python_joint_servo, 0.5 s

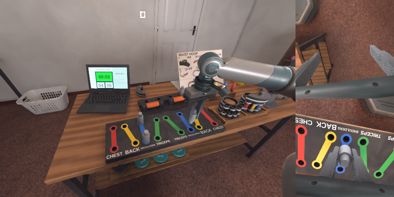R joints 99 66 -85 128 100 -98 60, 458 -336 102, 1 -1 -100, -5 100 -1, 31. L joints 11 111 2 107 114 -97 17, 401 570 224, 0 0 -100, 0 100 0, 128. Torso joints 499. Base. Head -15 36. Camera 137 -23 500, 78 -22 -59, -27 -96 0
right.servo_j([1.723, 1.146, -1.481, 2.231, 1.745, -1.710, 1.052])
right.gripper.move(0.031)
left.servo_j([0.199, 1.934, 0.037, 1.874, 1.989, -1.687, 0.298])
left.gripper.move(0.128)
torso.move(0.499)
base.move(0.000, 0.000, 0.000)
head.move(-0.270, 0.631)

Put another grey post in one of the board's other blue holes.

right.servo_j([1.691, 1.174, -1.488, 2.291, 1.728, -1.685, 1.081])
right.gripper.move(0.000)
